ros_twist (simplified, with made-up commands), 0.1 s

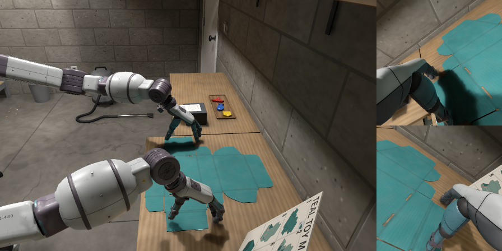R 935 -221 886, -9 1 -100, 100 -1 -9, 119, tips 21 -14 152, 30 130 154, 5 129 154. L 930 232 887, -10 0 -100, -100 0 10, 119, tips 22 14 152, 30 -130 154, 6 -130 154. Base. Camera 858 -792 1568, 8 85 -51, 100 -9 1

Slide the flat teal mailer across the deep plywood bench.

right_twist: {linear: {x: 0.000, y: 0.004, z: -0.002}, angular: {x: 0.00, y: 0.00, z: 0.00}}
right_gripper: {position: 0.119}
right_thumb: {thumb_x: 0.000, thumb_y: 0.000, thumb_z: 0.000}
right_index: {index_x: 0.000, index_y: 0.000, index_z: 0.000}
right_middle: {middle_x: 0.000, middle_y: 0.000, middle_z: 0.000}
left_twist: {linear: {x: 0.000, y: 0.000, z: 0.000}, angular: {x: 0.00, y: 0.00, z: 0.00}}
left_gripper: {position: 0.119}
left_thumb: {thumb_x: 0.000, thumb_y: 0.000, thumb_z: 0.000}
left_index: {index_x: 0.000, index_y: 0.000, index_z: 0.000}
left_middle: {middle_x: 0.000, middle_y: 0.000, middle_z: 0.000}
cmd_vel: {linear: {x: 0.000, y: 0.000}, angular: {z: 0.00}}
